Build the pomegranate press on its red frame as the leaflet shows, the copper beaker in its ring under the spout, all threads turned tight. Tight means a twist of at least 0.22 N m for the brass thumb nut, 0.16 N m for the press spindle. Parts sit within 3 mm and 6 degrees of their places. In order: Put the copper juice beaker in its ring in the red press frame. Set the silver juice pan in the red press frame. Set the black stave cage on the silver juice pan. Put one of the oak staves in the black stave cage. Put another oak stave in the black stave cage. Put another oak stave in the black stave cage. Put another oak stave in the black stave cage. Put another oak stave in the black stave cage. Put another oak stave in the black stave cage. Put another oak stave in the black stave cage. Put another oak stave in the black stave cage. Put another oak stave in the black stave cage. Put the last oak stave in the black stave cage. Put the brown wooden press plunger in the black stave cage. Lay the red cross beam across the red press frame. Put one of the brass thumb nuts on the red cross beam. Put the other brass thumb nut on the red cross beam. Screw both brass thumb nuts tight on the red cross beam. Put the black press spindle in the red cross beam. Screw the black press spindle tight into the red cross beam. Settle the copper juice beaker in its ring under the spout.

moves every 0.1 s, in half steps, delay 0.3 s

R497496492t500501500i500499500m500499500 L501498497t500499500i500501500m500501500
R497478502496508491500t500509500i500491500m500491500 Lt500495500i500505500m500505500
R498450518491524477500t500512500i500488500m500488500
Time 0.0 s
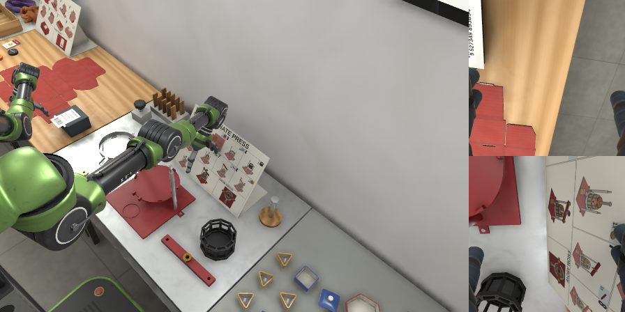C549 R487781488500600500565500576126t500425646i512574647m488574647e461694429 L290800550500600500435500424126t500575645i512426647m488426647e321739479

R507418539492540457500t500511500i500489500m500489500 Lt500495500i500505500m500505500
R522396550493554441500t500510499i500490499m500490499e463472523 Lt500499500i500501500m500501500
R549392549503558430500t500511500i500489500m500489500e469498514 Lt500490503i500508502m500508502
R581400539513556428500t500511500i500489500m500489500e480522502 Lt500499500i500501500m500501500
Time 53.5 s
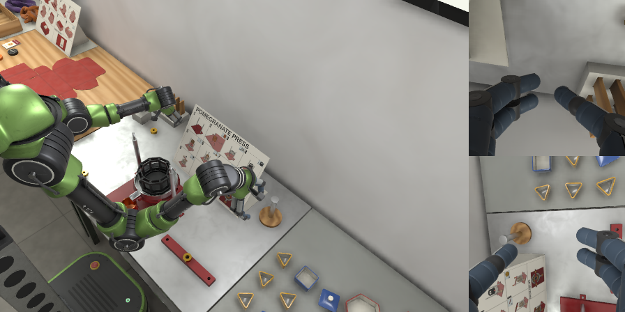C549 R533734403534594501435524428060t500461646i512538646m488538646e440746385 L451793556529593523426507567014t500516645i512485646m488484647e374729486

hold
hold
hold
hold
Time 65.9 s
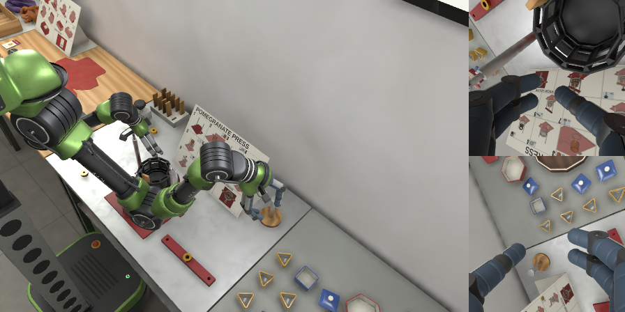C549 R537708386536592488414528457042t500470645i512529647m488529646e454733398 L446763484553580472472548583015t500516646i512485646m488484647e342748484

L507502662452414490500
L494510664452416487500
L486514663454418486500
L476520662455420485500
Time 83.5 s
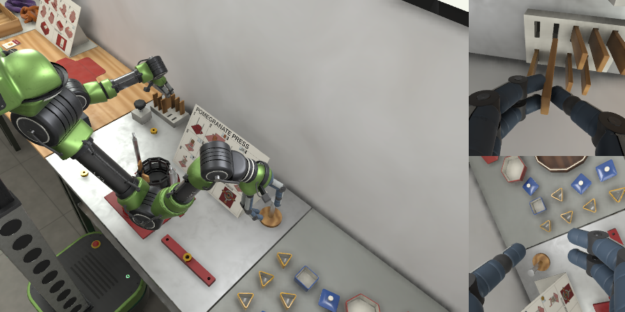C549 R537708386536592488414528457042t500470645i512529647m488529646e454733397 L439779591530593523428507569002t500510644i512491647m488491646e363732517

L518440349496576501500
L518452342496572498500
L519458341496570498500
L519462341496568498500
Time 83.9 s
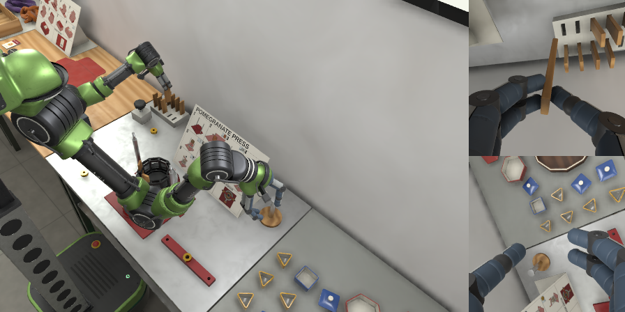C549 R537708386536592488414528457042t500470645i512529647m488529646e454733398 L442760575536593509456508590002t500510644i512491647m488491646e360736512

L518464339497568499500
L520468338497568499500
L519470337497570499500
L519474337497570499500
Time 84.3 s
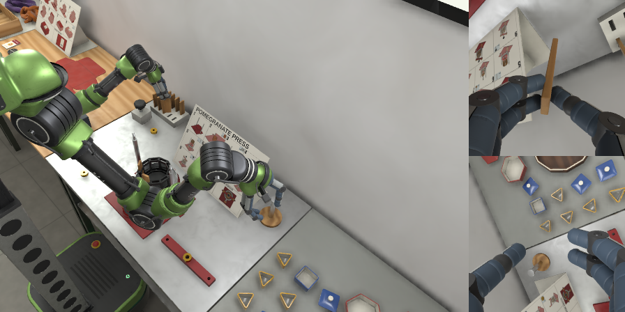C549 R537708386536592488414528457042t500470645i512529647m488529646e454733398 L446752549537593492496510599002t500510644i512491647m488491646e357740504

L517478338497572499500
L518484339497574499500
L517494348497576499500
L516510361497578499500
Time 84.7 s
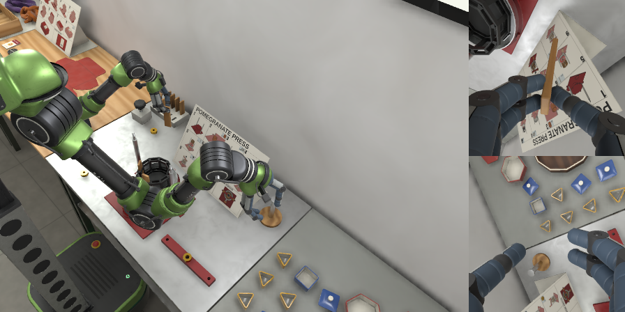C549 R537708386536592488414528457042t500470645i512529647m488529646e454733398 L450747521531593478534511593002t500510644i512491647m488491646e357741497

L511530388499570498500
L506550423499558498500
L502564457499538498500
L499568481497520499500
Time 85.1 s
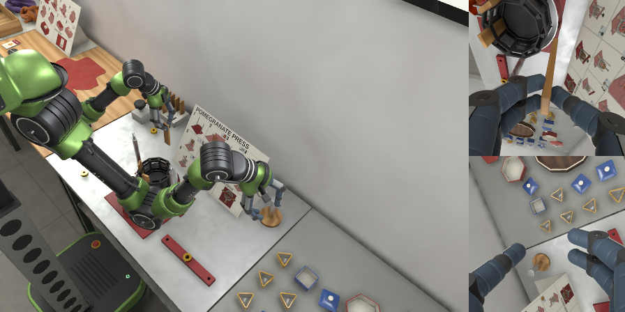C549 R537708386536592488414528457042t500470645i512529647m488529646e454733398 L453746495518593467570511570002t500510644i512491647m488491646e359741491

L497556495
L496534501499502498500
hold
hold
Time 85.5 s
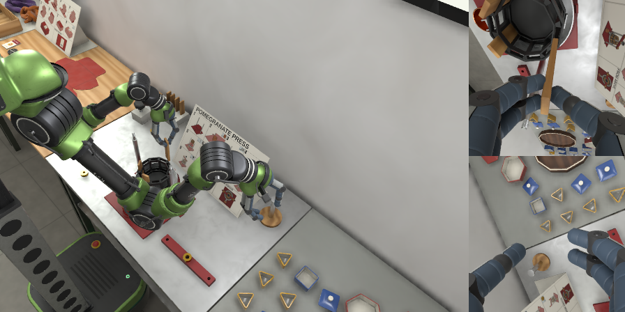C549 R537708386536592488414528457042t500470645i512529647m488529646e454733398 L454756485509592463587511549002t500510644i512491647m488491646e357742489

Lt500487494i500513494
hold
hold
L497504499502502499500
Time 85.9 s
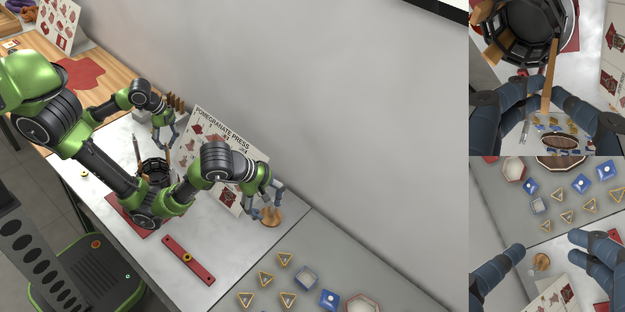C549 R537708386536592488414528457042t500470645i512529647m488529646e454733398 L454760485509592462587511548002t500510644i512491647m488491646e355743489

L496508498504502499500
L496512498
L496514498502502499500
L496516498
L497520499
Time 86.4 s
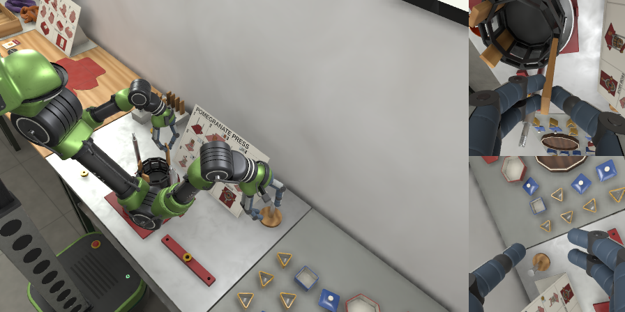C549 R537708386536592488414528457042t500470645i512529647m488529646e454733398 L454761485509593464587510547002t500510644i512491647m488491646e355743489

L496518501
L496518501
hold
hold
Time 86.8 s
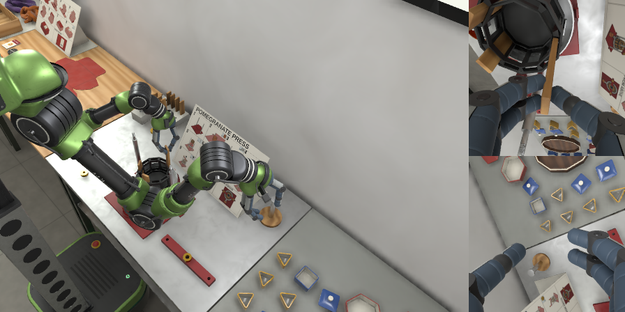C549 R537708386536592488414528457042t500470645i512529647m488529646e454733398 L454764485509593464588510547002t500510644i512491647m488491646e354744488

hold
hold
L497518499
L497538499
L497556499
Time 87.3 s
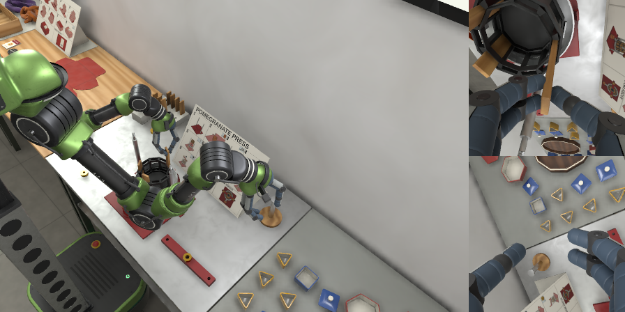C549 R537708386536592488414528457042t500470645i512529647m488529646e454733398 L454766485509593464588510547002t500510644i512491646m488491646e353744488

L497560499
L497556499
L497550499
L496540498
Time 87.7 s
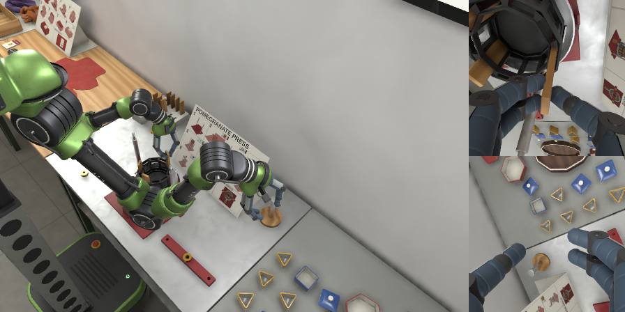C549 R537708386536592488414528457042t500470645i512529647m488529646e454733398 L454772485509593464588510547002t500510644i512491646m488491646e351745488

L496532498t500490496i500510496m500509496
L496518498502500499500t500497499i500503499m500503499
L497508499t500501500i500499500m500499500
Lt500502500i500498500m500498500
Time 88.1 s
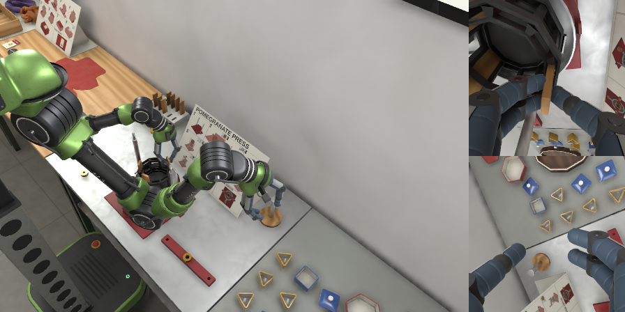C549 R537708386536592488414528457042t500470645i512529647m488529646e454733398 L454781485509593464588510547002t500510644i512491646m488491646e349746488

L497496499t500503500i500497500m500497500
L497474499i500497500m500497500
L498450501497498499500
L497436509484484501500i500497500m500498500
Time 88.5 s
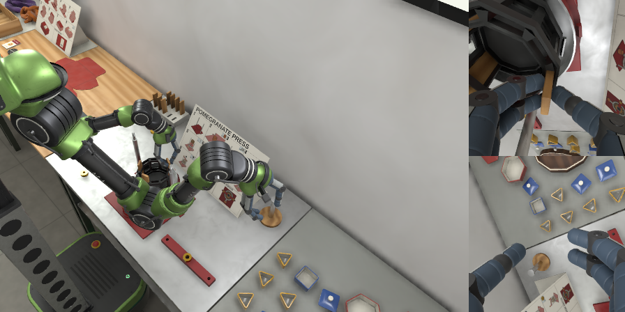C549 R537708386537592488414528457042t500470645i512529647m488529646e454733398 L454782484509593464588510547007t500513645i512489647m488489646e349746488

L494438519466466504500t500502500m500498500
L492450537448446506500i500498500
L489462551437434507500
L487474570430426507500
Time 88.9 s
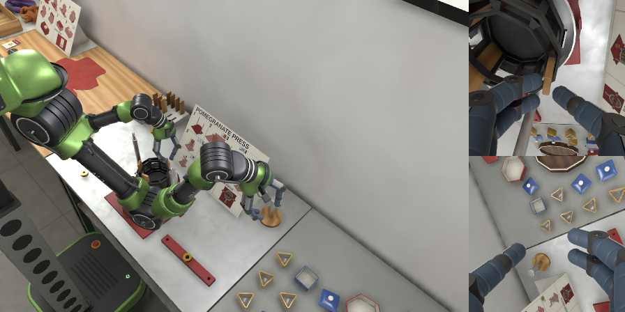C549 R537708386536592488414528457042t500470645i512529647m488529646e454733398 L454775485510591461586512550011t500514645i512486647m488486647e350746488

L483482582428424508500
L481488593428424508500
L480494601428424508500
L479500607428424508500
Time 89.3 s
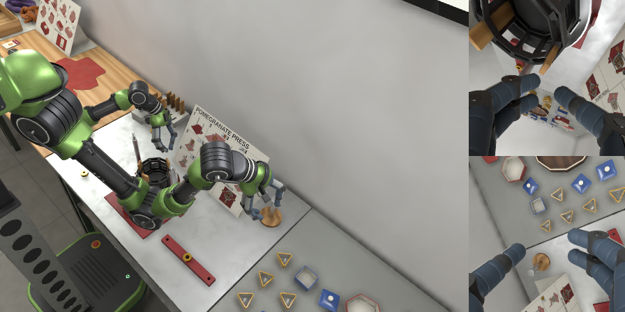C549 R537708386536592488414528457042t500470645i512529647m488529646e454733398 L453769493527573438562536569014t500516645i512485647m488485647e348746493

L479504614428422508500
L478508617428422508500
L478510620428422508500
L477510622428424508500
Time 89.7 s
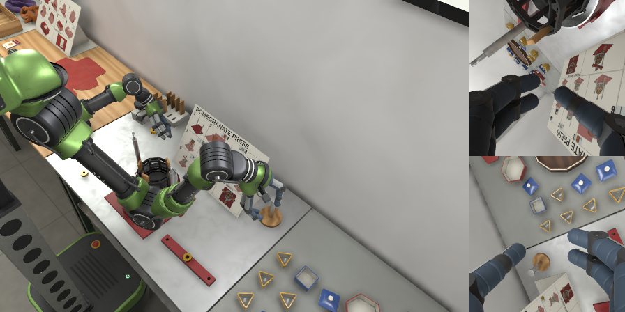C549 R537708386536592488414528457042t500470645i512529647m488529646e454733398 L450767510554547430528568567014t500516645i512485647m488485647e341748497

L476512624428424508500
L477512625428424508500
L477516625428422508500
L478516627426424509500
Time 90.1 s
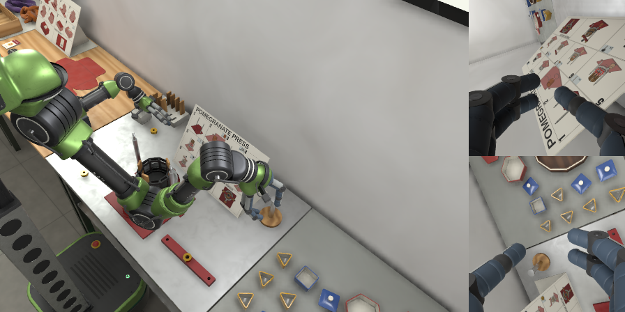C549 R537708386536592488414528457042t500470645i512529647m488529646e454733398 L448768530581523446500592539014t500516645i512485647m488485647e335749500

L478516627426424509500
L480516626426424509500
L480518626428424508500
L480518623428424508500
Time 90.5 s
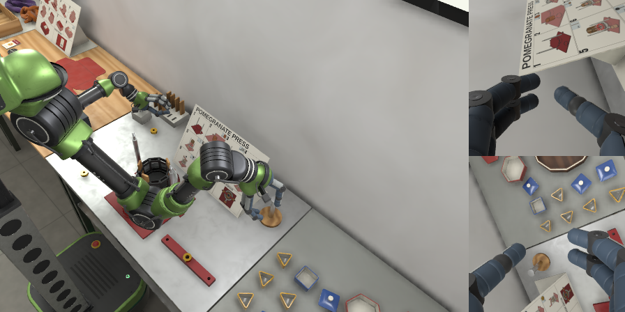C549 R537708386537592488414528457042t500470645i512529647m488529646e454733398 L445771552597511479487599495014t500516645i512485647m488485647e332749502

L479520621425424508500
L481520617425424508500
L483522616425424508500
L484524611425424508500
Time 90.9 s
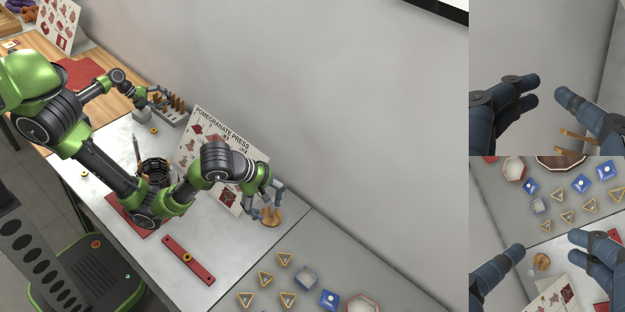C549 R537708386536592488414528457042t500470645i512529647m488529646e454733398 L442774574597515516495587451014t500516645i512485647m488485647e333748506

L485524605425424508500
L485526595427424507500
L487528584430426507500
L489530568432432508500
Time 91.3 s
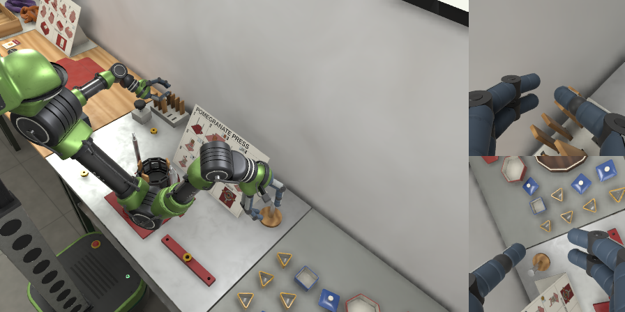C549 R537708386537592488414528457042t500470645i512529647m488529646e454733398 L439778594582533546521559422014t500516645i512485647m488485647e336746512

L490530553439438506500
L493528539445446504500
L494528526452452504500
L496532515466466504500
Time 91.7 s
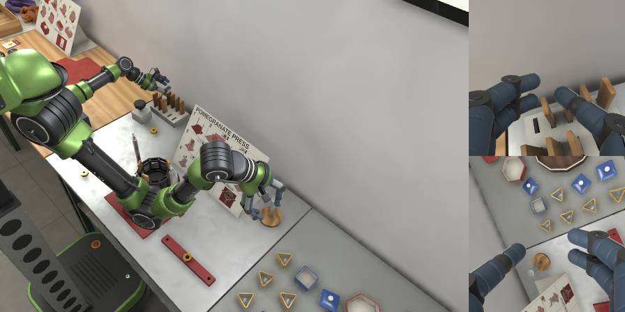C549 R537708386537592488414528457042t500470645i512529647m488529646e454733398 L437784608559557557552527419014t500516645i512485647m488485647e342741520

L496536508480478502500
L497530502
hold
hold
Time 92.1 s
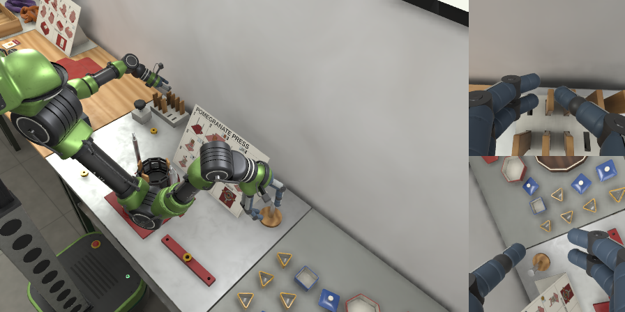C549 R537708386536592488414528457042t500470645i512529647m488529646e454733397 L436790612543573553572509431014t500516645i512485647m488485647e347736526

L497498499500500500500
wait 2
L501502497
L503506493
L504510492
